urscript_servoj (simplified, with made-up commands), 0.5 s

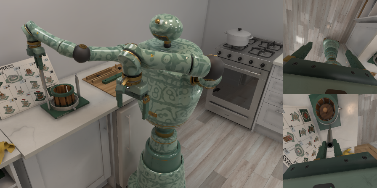R joints 105 10 72 62 33 141 56, 443 -578 317, -1 0 -100, 9 100 0, 21. L joints 130 23 -107 73 163 -121 89, 505 144 379, 0 0 -100, 0 -100 0, 110. Torso joints 396. Base. Camera 1067 614 894, -68 -52 -52, -61 79 2
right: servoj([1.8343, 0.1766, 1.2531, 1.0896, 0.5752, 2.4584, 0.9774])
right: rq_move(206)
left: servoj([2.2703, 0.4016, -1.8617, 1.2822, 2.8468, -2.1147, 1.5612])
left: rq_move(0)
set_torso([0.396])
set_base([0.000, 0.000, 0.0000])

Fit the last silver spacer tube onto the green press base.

right: servoj([1.7175, 0.1612, 1.2490, 1.1643, 0.7021, 2.4150, 0.9838])
right: rq_move(255)
set_base([0.000, 0.000, -0.0001])
